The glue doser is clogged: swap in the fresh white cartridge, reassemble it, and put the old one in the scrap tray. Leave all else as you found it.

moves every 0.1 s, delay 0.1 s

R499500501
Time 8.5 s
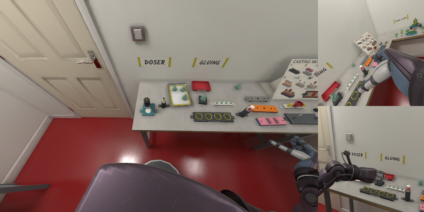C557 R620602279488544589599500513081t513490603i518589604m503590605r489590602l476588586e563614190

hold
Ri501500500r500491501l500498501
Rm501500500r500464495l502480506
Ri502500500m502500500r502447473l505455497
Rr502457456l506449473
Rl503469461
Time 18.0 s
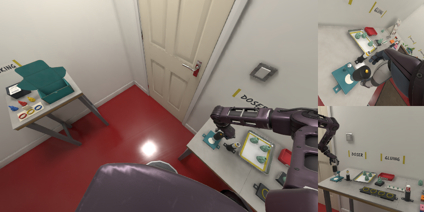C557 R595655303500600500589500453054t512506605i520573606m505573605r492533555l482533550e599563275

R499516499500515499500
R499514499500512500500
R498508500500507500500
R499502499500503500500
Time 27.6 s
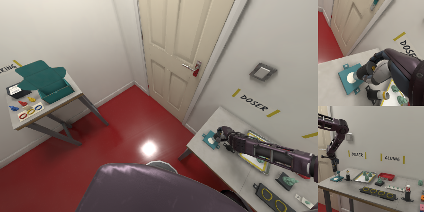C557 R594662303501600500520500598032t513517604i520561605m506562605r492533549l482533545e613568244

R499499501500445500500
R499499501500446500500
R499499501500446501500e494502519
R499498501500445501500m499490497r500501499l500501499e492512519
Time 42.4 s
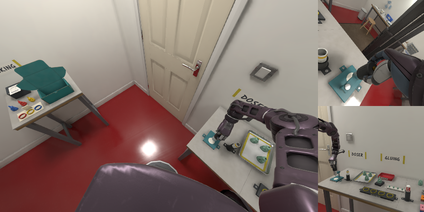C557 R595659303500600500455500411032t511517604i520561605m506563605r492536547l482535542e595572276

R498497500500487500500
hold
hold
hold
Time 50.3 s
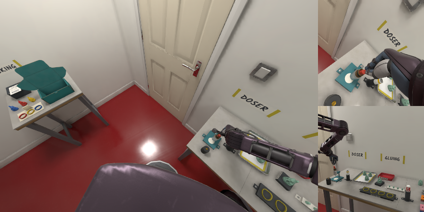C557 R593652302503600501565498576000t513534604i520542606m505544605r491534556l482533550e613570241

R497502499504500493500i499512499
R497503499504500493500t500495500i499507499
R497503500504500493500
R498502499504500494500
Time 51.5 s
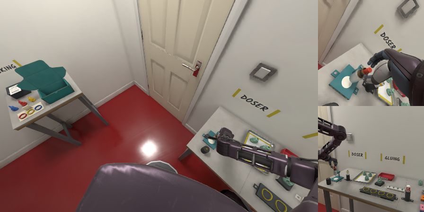C557 R593660302518598511564480574030t513518604i520561605m505561605r491534556l482533550e610579244

hold
Rt500502500i500497500m500498500
Rt500505500i500495500m500495500
R499500500500499499500i500495500
Rt500504500i500495500m500495500
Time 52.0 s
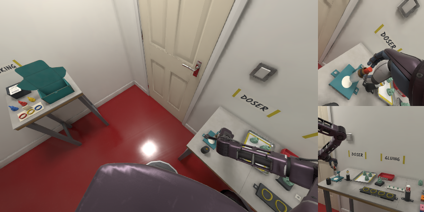C557 R594660302518598511564480574026t513520604i520558605m505559605r491534556l482533550e610579244

Rt500504500i500495500m500495500
R499499500i500495500m500495500
Rt500503500i500495500m500495500
Rt500504500i500494500m500495500
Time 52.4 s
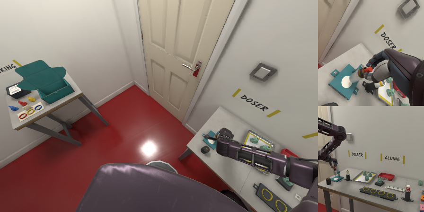C557 R594660302518598511563480575015t513525604i520552605m505552605r491534556l482533550e610579244

R499499500500499500500i500494500m500495500
Rt499500500i500494500m500495500
R499500500t500505499i499497499m500498499
Rt501515495i498494497m499495497r500500498l500500498
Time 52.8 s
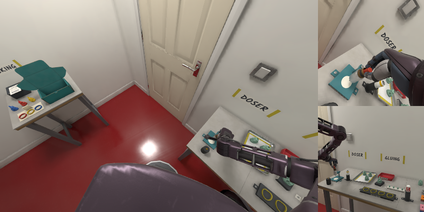C557 R594660302518598511562480576009t513526605i520547606m506547606r491534556l482533550e610579244

Rt503523491i498492495m499492495
R500499501498501504500t503523491i498490495m499491495r500500497
R502499501495502509500i497489495m500490495l501500498
R503499502493502511500r500500498e505487500
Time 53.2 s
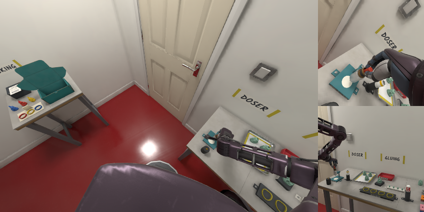C557 R594660302516598510563482576005t513529604i520546605m505547605r491534553l482533548e610578244

R502499502492501512500r500500498l501501498
R501498501495500509500r500500498l500500498
R499496500
R498494500r500500498l500500498
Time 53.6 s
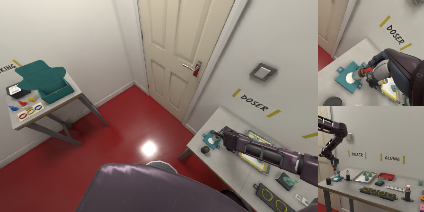C557 R595660303500600500566499575006t513528604i519547605m506547605r491534551l482534546e612573243

R498493500
R498494499
R498494499t502521491i499488496m498489494r500501498l500501499
hold
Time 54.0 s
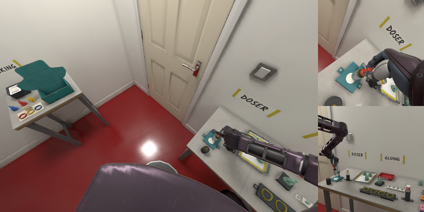C557 R594658303500600500566500575006t513528604i519547605m506547605r492534549l482533544e612572243

hold
R499499499
hold
R499499500
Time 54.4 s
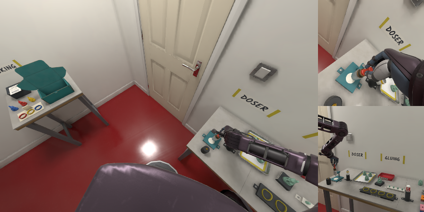C557 R594657302500600500566500575004t513530604i521545605m504547605r492534548l482534543e613572242

R499498500
R499495500
R499493499
R499493499
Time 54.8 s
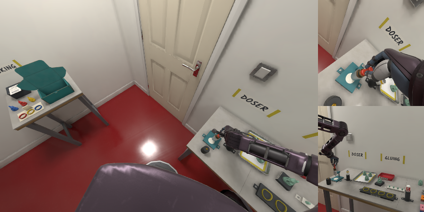C557 R594656303500600500566500575004t514530604i521545605m504547605r492534548l482534543e613571242

R499493500
R499492500t501519492r500501499l500501499
R499492500
R499493500
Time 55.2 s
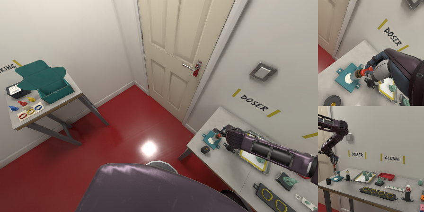C557 R594653302500600500566500575004t514530604i521545605m504547605r492535547l482535543e614570241

R498495500
hold
hold
R511500496500502499500
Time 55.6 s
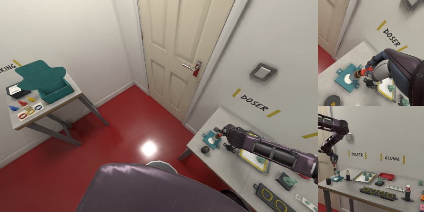C557 R594651302500600500566500575004t513530604i521545605m504547605r492535547l481535542e614569240

R524500491500505498500
R536499485500508497500e505490483
R542499482501509497500t500519492i496489495r500501500e505488481
R543501482501509497500
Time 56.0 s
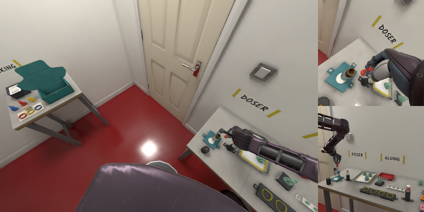C557 R604651299502600500571498571004t513530604i521545605m504547605r492535547l481535542e615567236

R539503484500508497500
R529509488500506497500
R517515493500504498500
R507519497
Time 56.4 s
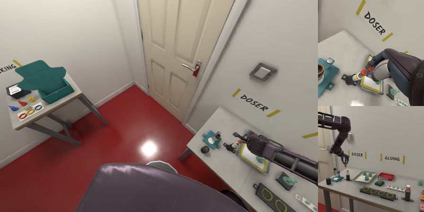C557 R621653292506600501578495562004t513530604i520546605m504547605r492536547l481535542e616565230

R502517500
R500510500
hold
hold
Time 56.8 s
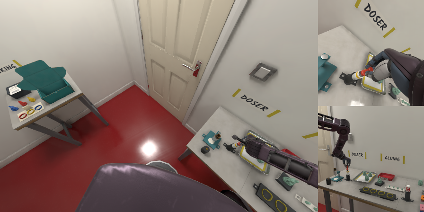C557 R623660291507600500579494561004t513530604i520546605m504547605r492536547l481535542e615568232

hold
R499501500
R499503500501500501500
R499505501501500502500
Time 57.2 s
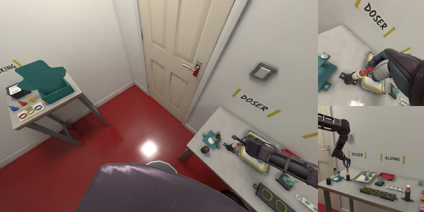C557 R623661291507600501579494561004t513530604i520546605m504547605r492536547l481535542e615569232

R500505500
R499505500t500519493m501488494
R498505500
R499506500
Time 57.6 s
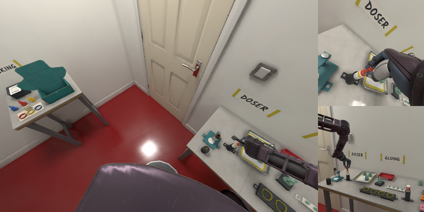C557 R623663291505600501579495561005t512529604i520545605m505548605r492536547l481535542e615570233

R499506500t502520492m499490495
R499507500
R499507500
R498507500t505521492i498491496m498488494
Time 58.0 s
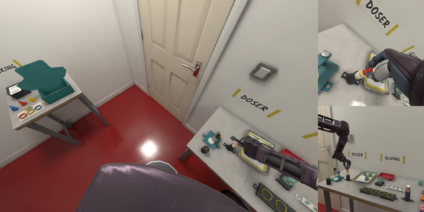C557 R623665292505600501579495561005t510529604i520544605m506548605r492536547l481535542e614571234

R498507500
R499506500
R499505500
R499505500t506520492m499487493
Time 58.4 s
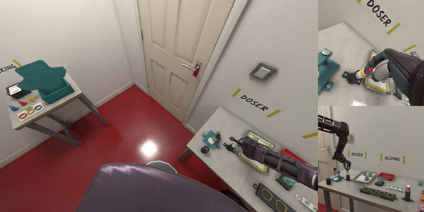C557 R623667292505600501579495561004t510529604i520544605m506548605r492536547l481535542e614573235

R499504500
R499504499
hold
R499500501
R499500500
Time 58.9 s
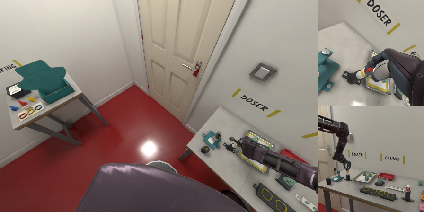C557 R624668292506600502579495561005t511529604i520544605m506548605r492536547l481535542e614573235

Rt507521492
hold
hold
hold
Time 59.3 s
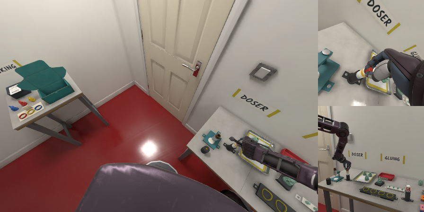C557 R623668292505600501579495561005t512529604i520544605m507548605r492536547l481535542e614573235

Rt505516494i497493497m498490495
R499501499500499500500t502506499i499498499m499497499
Rt500499500i500501500m500501500
R499500499t500497500i501503500m501503500
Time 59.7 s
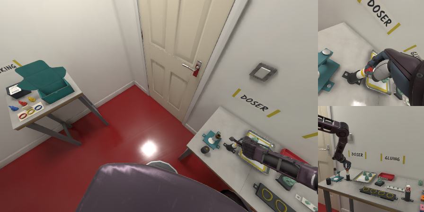C557 R623668292505600502579495561006t512529604i520545605m506548605r492536547l481535542e614573235

R499499500t500495500i500504500m501505500
R499495500t501484500i501517500m501516500r500499504l500499503
R498483501501501500500t501487500i500519500m500515500r500499503l501497503
R493474501503503502500t501492500i499513500m499509500r500498506l500499504
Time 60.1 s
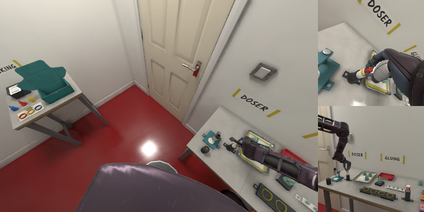C557 R623667291505600501579495561019t512522605i521552605m507556605r492536548l481535543e614572234

R477477505512510509500r500500503l501498503
R460486509521517516500r500500503
R452492511527520517500r500500502l501499502
R452497511528519515500e494519502
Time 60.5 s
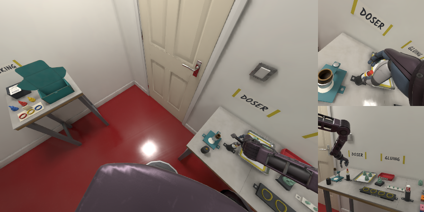C557 R614658294494598518587496549039t512514604i520565605m506565605r492535553l482532547e615570229

R460506512523515512500r500500502l500500501e491525508
R470515512517511508500l500500501e487531508
R482522510510507504500r500500501e486531505
R492523508e488525503
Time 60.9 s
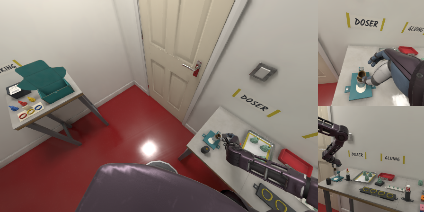C557 R597660300486584552596500526039t513514604i520565605m506565605r492534555l482532549e611581231

R497514504l500501501
R499504501
hold
hold
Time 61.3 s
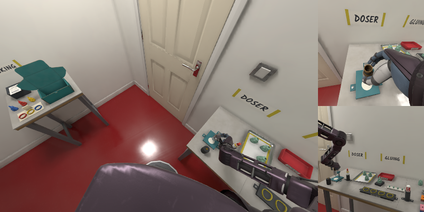C557 R595666302486582555597500524039t513514604i520565605m506565605r492534555l482533550e608587232

Rt500505500i500495500m500495500
R499500500500499500500e499502496
Rt500505500i500495500m500495500e499502494
Rt500504500i500495500m500495500
Rt500504500i500495500m500495500e499502496
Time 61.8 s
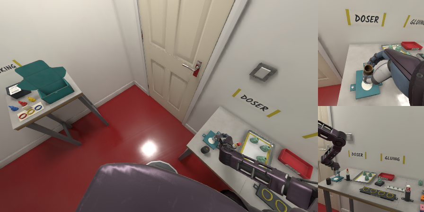C557 R595666302486582555597500525029t513518605i520560605m506560605r492534555l482533550e608588231

Rt500504500i500495500m500495500
Rt500505500i500495500m500495500e499503495
Rt500505500i500495500m500499500
R499500501500499500500t500503499i499498499m499498499
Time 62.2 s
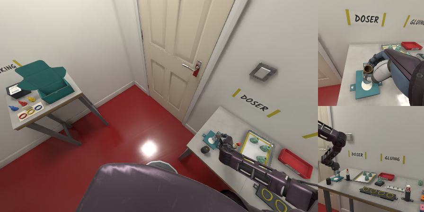C557 R595666302486582555597500525021t513522605i520555606m506555606r492534555l482533550e607589229

R499497501t501508497i499496498m499495497r500500498l500500498e499502494
R499482500t501513496i499493497m499493497e503495489
R499463499500501500500r500500497l501500498e509483489
R499447499i499493498l501500498e514471490
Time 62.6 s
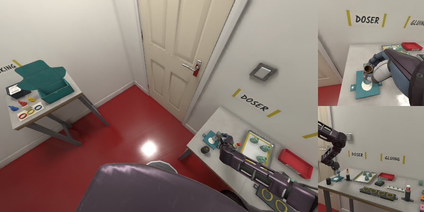C557 R595663302485582555597500526018t513523604i520554605m505554604r492534554l482533549e607588227

R501443495499502499500r500500498
R510461477493503498500r500500498l500500498
R518486458487504497500
R524502446484504497500r500500498l500500498
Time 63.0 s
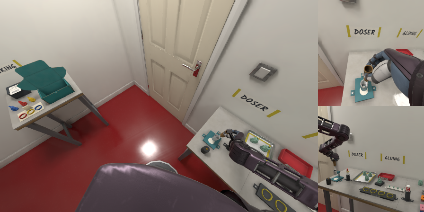C557 R597643298488585552597500523018t512523604i520554605m505553605r492534551l483533547e613576221

R524510444483504497500
R524515445482505497500r499500498l500501498
R522520449482505497500
R517535461481505497500
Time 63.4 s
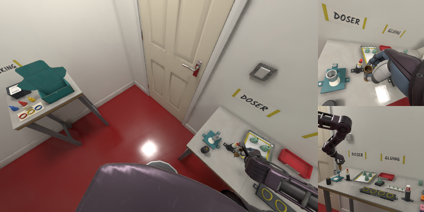C557 R607646274495595530599500516018t512523604i520554605m505553605r492534549l482533544e615564212

R511548476481505497500r500501499l500501499
R505551490484504498500
R500546501489503499500e491537522
R497536512e491531523
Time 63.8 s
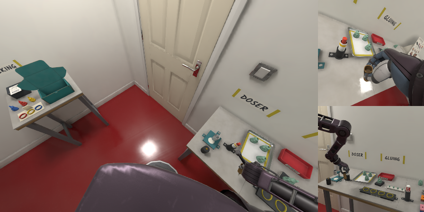C557 R613665261499600505600500510018t512523604i520554605m505553605r491535548l482535543e613573215

R497525522498500499500i499493498r500501499
R497519525
R497517524
R497518520
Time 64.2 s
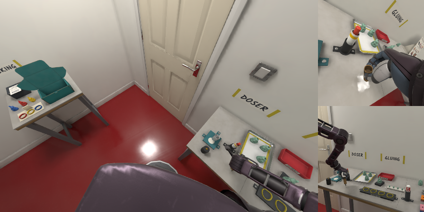C557 R613677268500600499600500509018t512523604i520554605m505553605r492536547l482535543e609585224

R497519517
R498519513t501513496m500496499
R499518509
R499517506
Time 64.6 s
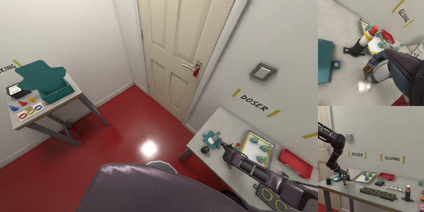C557 R612686275500600499600500508018t512523604i520554605m505553604r492536547l482535543e605593230

R498515504
R498509502
hold
hold
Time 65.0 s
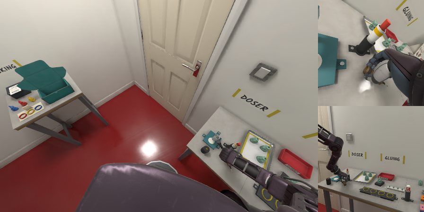C557 R612691277500600499600500508018t512523604i520554605m505554605r492536547l482535543e602597233

R500500500
hold
hold
hold
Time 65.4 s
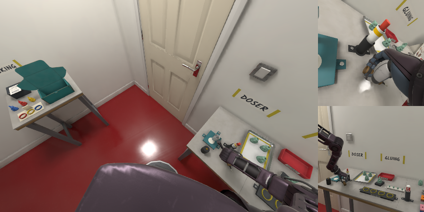C557 R612691277500600499600500508018t512523604i520554605m505554605r492536547l482535543e602597233

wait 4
Rt503512497
R499501500t501506499i499497499m500498500
R499502500500499500500t499500500i500501500m500501500
Rt500498500i500503500m500502500
Rt500496500i500504500m500504500
